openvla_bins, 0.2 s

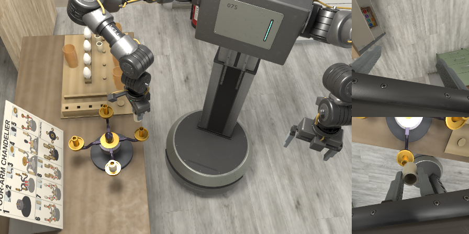R -141 -13 1311, -7 53 85, -50 -75 42, 27. L 388 97 1061, -6 53 85, 94 32 -13, 110. Base. Camera 1369, 6 -53 -85

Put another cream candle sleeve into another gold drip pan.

133 137 132 128 128 128 50 128 128 128 128 128 128 255 128 128 128
